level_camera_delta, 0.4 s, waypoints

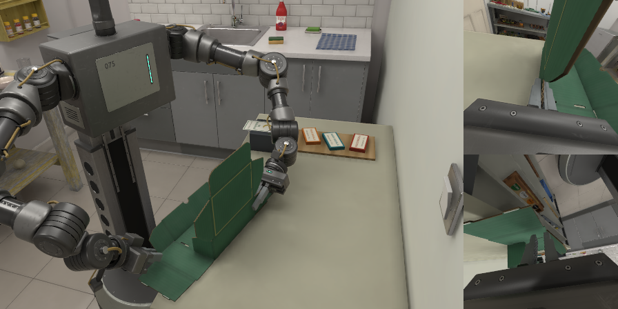R -231 701 652, 43 69 58, -81 1 59, 14. L 27 688 816, -53 34 -78, -83 2 56, 3. Base. Camera 734, -3 53 85, 100 5 0

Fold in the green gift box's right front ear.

R468518557500498500500 L500500500500500499497 B500500501
